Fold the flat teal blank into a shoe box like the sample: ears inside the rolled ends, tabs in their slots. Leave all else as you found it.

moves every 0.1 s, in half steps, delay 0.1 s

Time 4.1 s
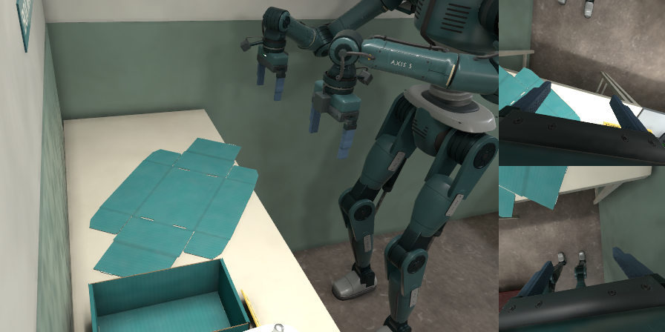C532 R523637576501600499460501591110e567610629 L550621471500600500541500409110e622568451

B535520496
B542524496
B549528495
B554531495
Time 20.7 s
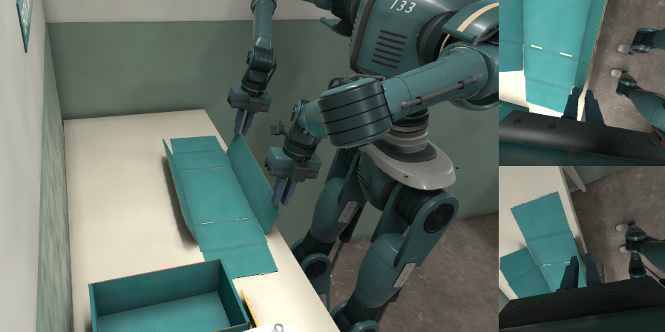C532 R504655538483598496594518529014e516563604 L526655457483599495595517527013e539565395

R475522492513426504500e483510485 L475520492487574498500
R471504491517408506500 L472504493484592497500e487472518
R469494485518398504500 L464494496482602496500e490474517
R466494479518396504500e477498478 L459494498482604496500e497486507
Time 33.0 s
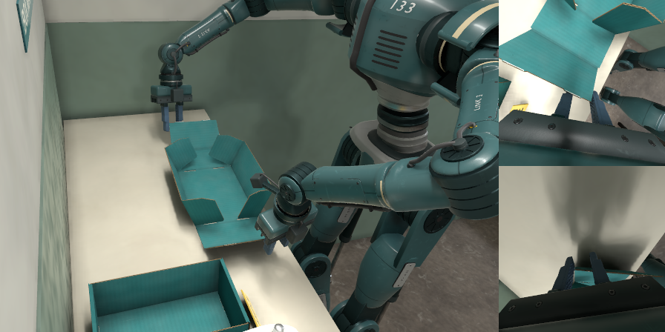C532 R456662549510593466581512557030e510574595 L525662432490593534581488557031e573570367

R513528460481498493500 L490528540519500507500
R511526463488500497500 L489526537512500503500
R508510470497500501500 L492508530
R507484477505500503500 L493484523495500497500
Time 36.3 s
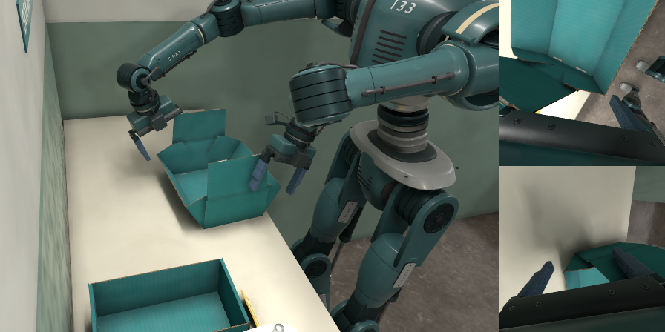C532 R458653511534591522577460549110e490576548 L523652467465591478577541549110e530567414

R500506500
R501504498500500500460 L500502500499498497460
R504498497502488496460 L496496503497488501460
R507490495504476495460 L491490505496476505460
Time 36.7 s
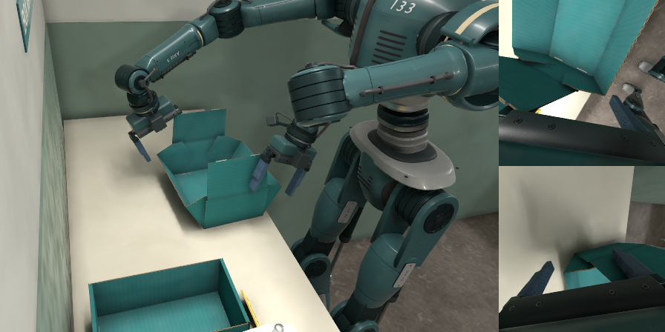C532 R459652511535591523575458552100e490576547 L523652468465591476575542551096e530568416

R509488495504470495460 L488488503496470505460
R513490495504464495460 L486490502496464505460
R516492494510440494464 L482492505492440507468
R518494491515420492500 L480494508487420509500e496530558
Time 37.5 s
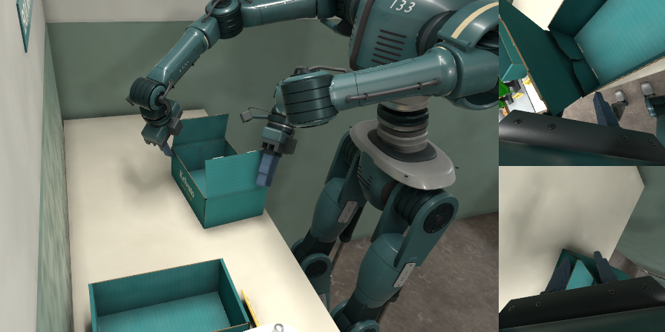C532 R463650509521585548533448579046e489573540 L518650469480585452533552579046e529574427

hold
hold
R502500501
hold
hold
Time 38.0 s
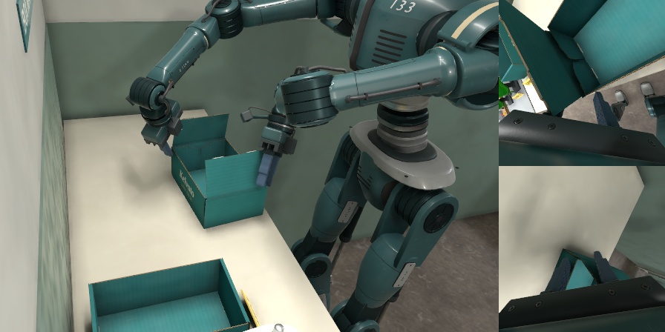C532 R463650509521585548534448578046e489573541 L518650469480586452534552579046e529574427

R501500498
hold
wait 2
R506500487500504500500 L493500514498508499500
R511500477500508500500 L486500529500516500500
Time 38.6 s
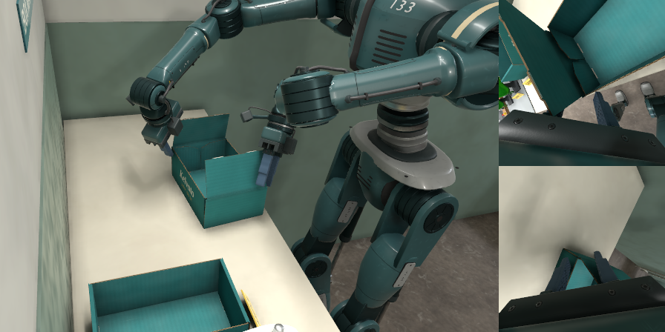C532 R463650509521585548534448578046e489573540 L518650469479585452534552578046e529574427

R516504468496504503500 L484504539504508500500
R516510466491496505500 L482508538511498496500
R521518466484496506500 L482516533514494494500
R517526473480502506500 L483524525520496492500
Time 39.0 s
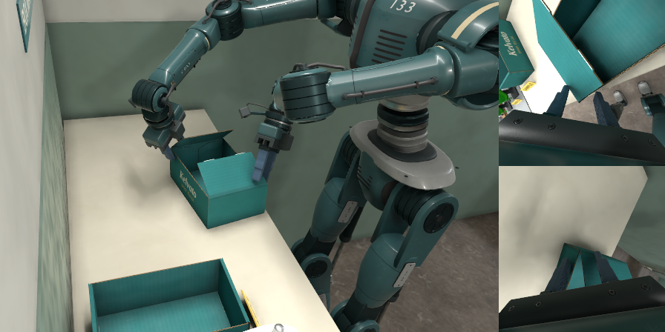C532 R465650503519588545536452580046e489574539 L515650477480588456538548579046e529575431

R517534484473514509500 L486530515526508488500
R514538494466526515500 L486534506532522484500
R516550503459538520500 L487544496538540476500
R507546512457550528500e517510608 L493540488541552471500
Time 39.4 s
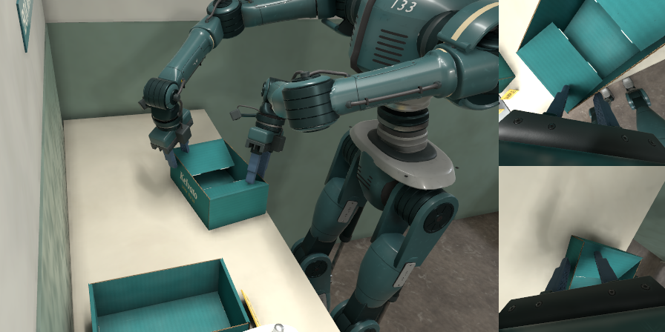C532 R468656500514596525550471582046e490576552 L513656479486596475550529582046e531577422

R500544518462556533500 L502538486536556466500
R494538517469554532500 L510538485529554467500
R490536515482548524500 L510538483517548475500
R490532515493540514500 L508532484507540486500
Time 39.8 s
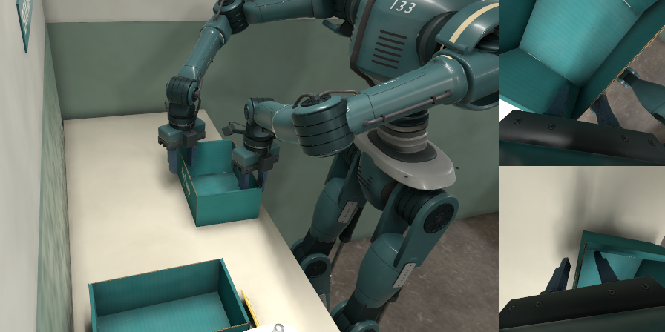C532 R468664503496600500580503560046e494578568 L513664476504600500580497560046e535580411

R494520508499524506500 L507520490501524494500
hold
R498504504 L501504498
R498504504
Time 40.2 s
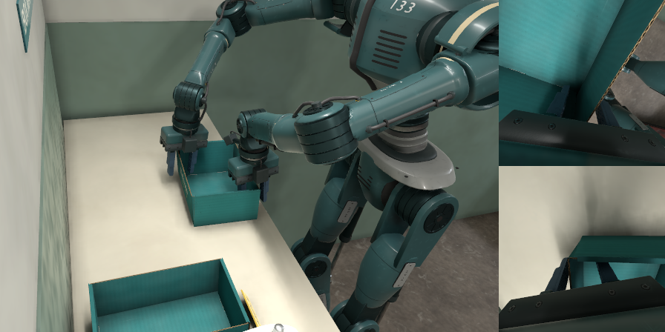C532 R467667504492600500588507547046e495580568 L514667475508600501588493547046e535581411

R498504504500500500463 L499502497498502499463
R501504512502512501500 L499504488498512499500
R502506519504522500500 L500506482496522500500
R495508520504528500500 L507508481496528500500
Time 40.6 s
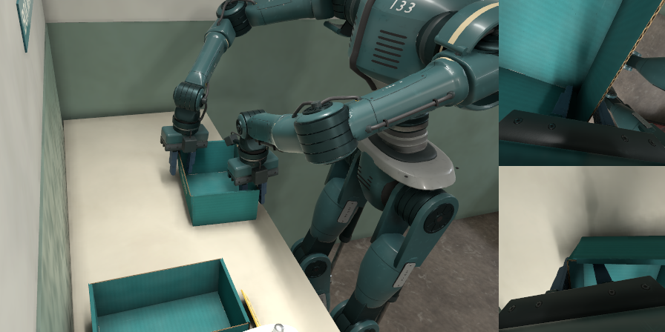C532 R468668506492600501591507540025e495580569 L514668473508600499591493540026e535581411

R487510518503528499500 L512508484497528501500
R486508520 L514506480
R483506527502506501500 L514506476498506499500
R481506531 L516506472
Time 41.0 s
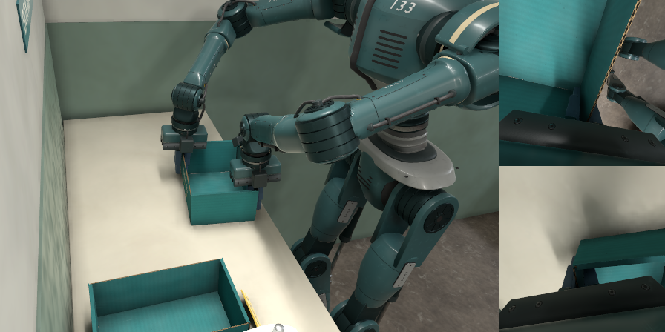C532 R467669508495600502596504528008e496581569 L515668471505600498596496527009e536580409

R480508533 L517510475496498494500
R483518527503500508500 L514518480
R483526525505500509500 L515528483496496489500
R483536525504500511500 L514536485497498488500
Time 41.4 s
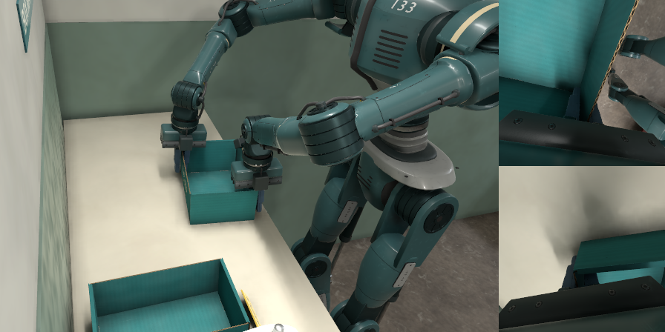C532 R467669509494600500596506527009e496581570 L515669469505600498596496526009e536580408

R484544523504498511500 L514542485498498486500
R485546526505498509500 L513540486498496486500
R486546524505498507500 L513532486
R486546524
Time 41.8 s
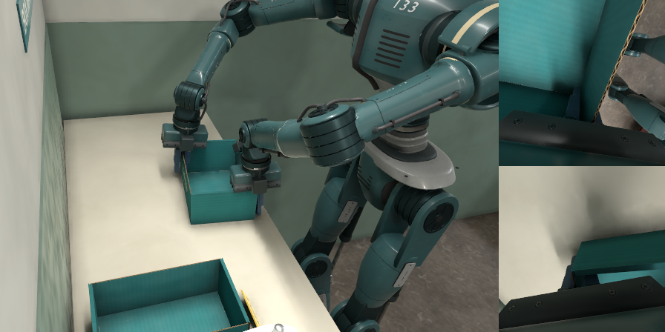C532 R467669509491600500596509527010e496581571 L515671469507600498596494526008e536582410

L513528486
hold
hold
R487528527505500503500 L513528486502496487500
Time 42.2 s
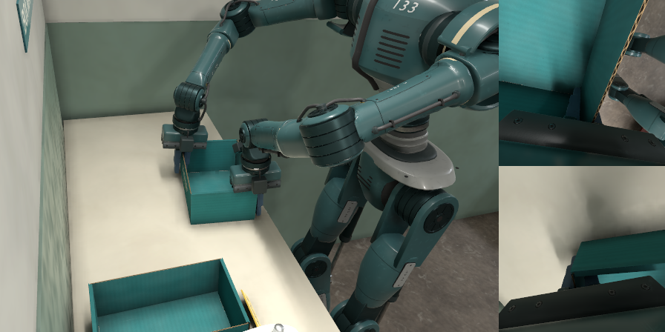C532 R467669509491600500596508526010e496581570 L515671469507600497596494526008e536582410

R489512528507502499500
R490504531507502499500
R489498532506502501500
R484496532
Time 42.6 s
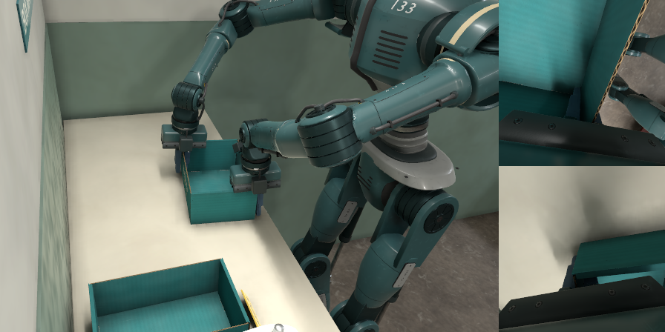C532 R467669511495600501597504525008e497581571 L515671469507600497597494525008e536581409

R483498527
R484500519505500504500
hold
hold
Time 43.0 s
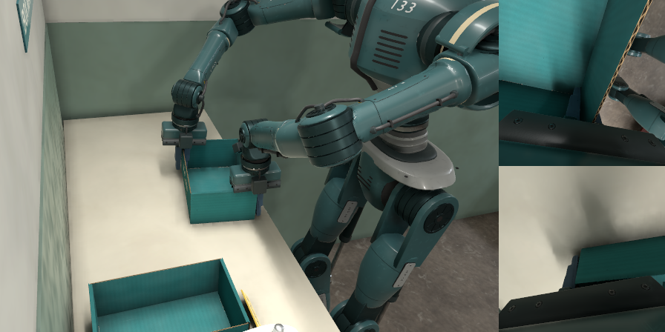C532 R467669513494600502597505524008e497580573 L515671469506600497596494526008e536581409

R498502499500500500500 L498502499500500500500
hold
L500502500
hold
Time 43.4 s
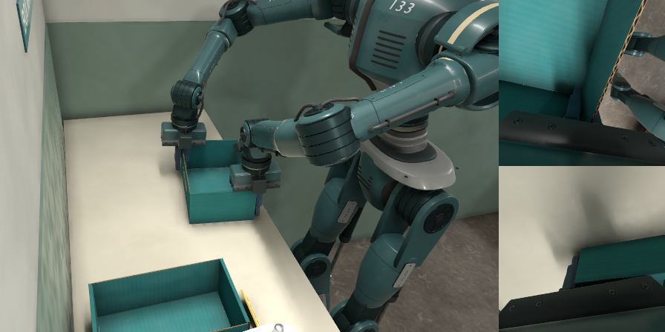C532 R467669513495600502597504523008e497581573 L514671469505600497597496525007e536581409

R500500500500498500500
hold
R496502503
R489502510503498504500
R487502514505498504500
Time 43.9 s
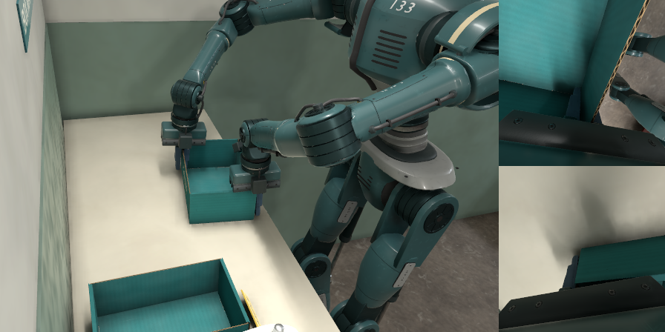C532 R467669513495600502597504524008e497580573 L514671469505600497597496525008e536581409

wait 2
R491500509
hold
R493506510 L505504494
R492516512 L507506490498500495500
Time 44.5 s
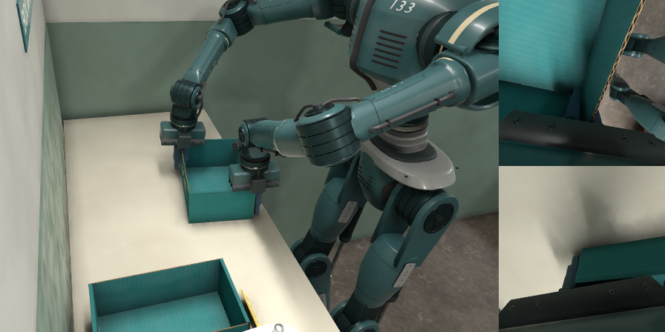C532 R466669513494600503597505525008e497580572 L514671469505600498597495525008e536581410

R494524513501502503500 L510508489
R493526514502502505500 L511512487499500493500
R492528516502500505500
R492528516501498507500 L511514487499498493500
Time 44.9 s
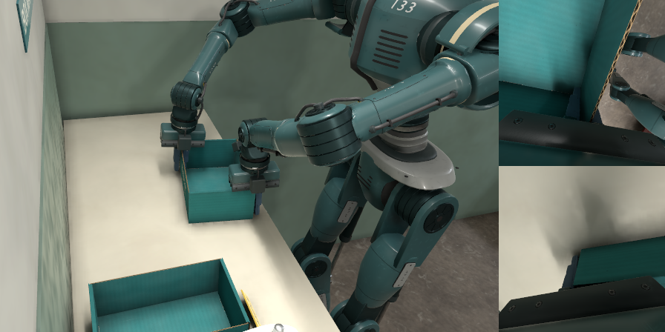C532 R466671513493600503597506523008e497581572 L514671469506600498597495523008e536581410

R492530516500498509500
hold
R493532514500498509500
hold
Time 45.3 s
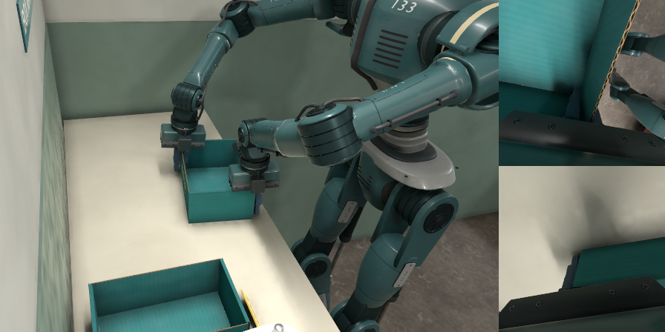C532 R466671513493600503597506524008e497581572 L514671469506600498597495523008e536581410

hold
R502512501495502502536 L502504501504502497536
R508494488492506494500 L495492511508504502500
R507468486493504492500 L491470514506504505500
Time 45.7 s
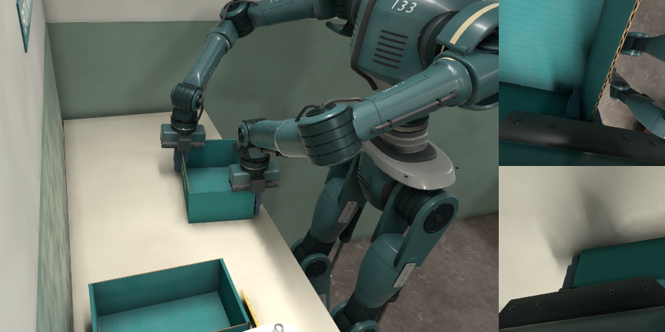C532 R466671513496600503597504522015e497582572 L514671470506600499597495522017e536581409

R504440487496500494500 L494442513503500508500
R500418496499500497500 L497418505500500504500
R500406500 L498404499
R498398504 L499398493
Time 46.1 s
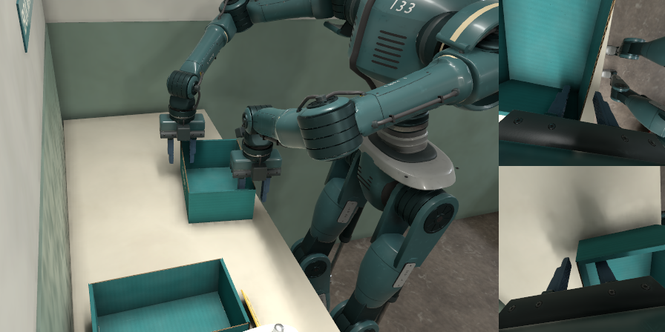C532 R467658511500600501598500521044e496575575 L513658471501600501598499521044e535572405

R498400514 L503402484
R492412540 L509412458
R486428566 L512426433
R482448584 L517448415
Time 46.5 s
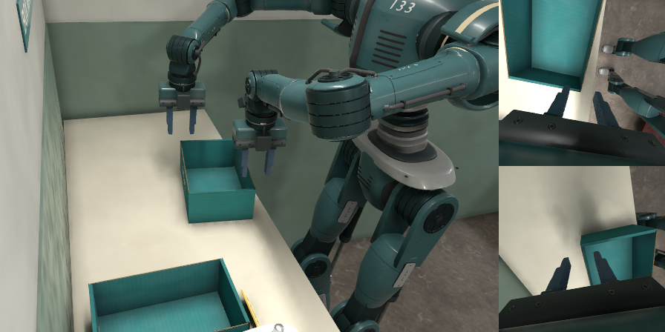C532 R466638517500600500598500521044e499567584 L514638466501600501598498521044e538561395

R483468585 L517470415
R488486557 L512488443498500499500
hold
hold
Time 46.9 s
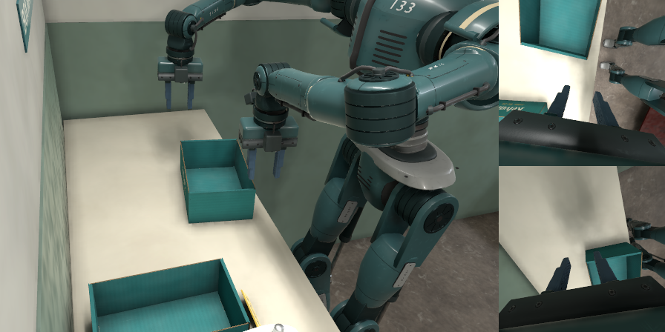C532 R463632531500600500598500521044e504564592 L517632452501600501598498521044e545558385

hold
hold
hold
hold
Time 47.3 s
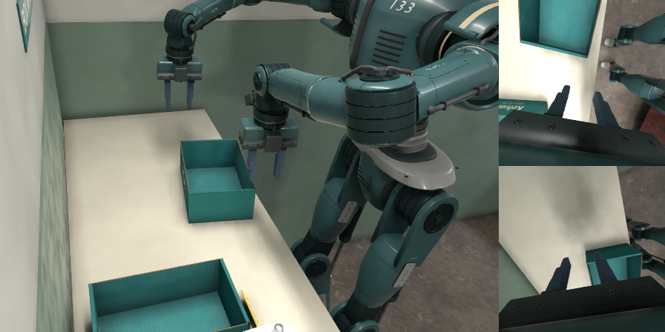C532 R463632531500600500598500521044e504564592 L517632452502600501598498521044e545558386

hold
L500500500
hold
hold
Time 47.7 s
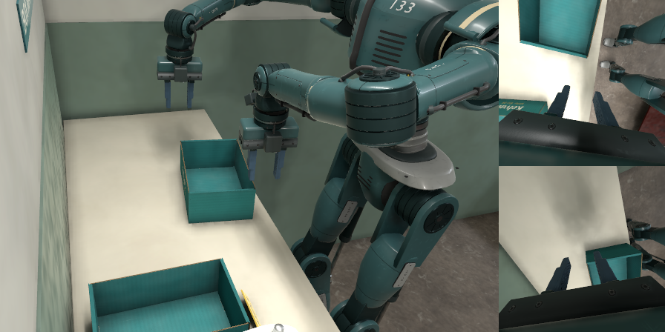C532 R463632531500600500598500521044e504564592 L517632452502600501598498521044e545558386

hold
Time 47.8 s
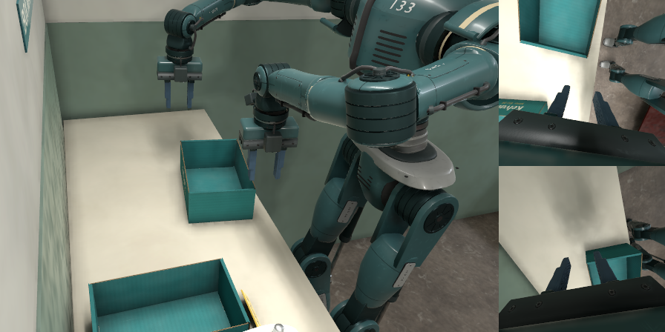C532 R463632531500600500598500521044e504564592 L517632452502600501598498521044e545558386

hold
hold
hold
hold
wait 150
done
